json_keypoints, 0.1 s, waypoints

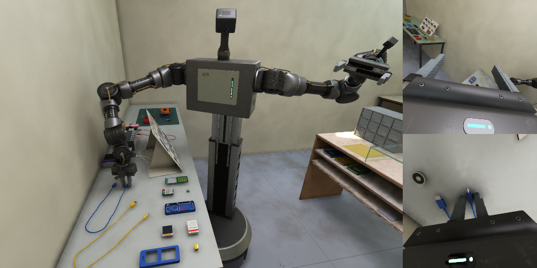R 482 -348 12, 0 0 -100, -34 94 0, 22. L 349 519 612, 91 -41 -11, -38 -90 20, 110. Base. Camera 1130 327 696, -84 -34 -41, -39 92 2
{"right": {"points": [482.3, -347.5, 132.0, 489.1, -367.2, 12.0, 475.0, -327.9, 12.0]}, "left": {"points": [240.2, 568.1, 624.4, 324.4, 460.7, 624.6, 373.9, 578.1, 598.7]}, "base": [0.0, 0.0, 0.000]}

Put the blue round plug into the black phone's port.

{"right": {"points": [480.4, -349.1, 130.9, 484.9, -357.6, 10.8, 478.0, -338.8, 10.9]}, "left": {"points": [240.6, 567.3, 624.9, 324.7, 459.9, 625.1, 374.2, 577.3, 599.2]}}
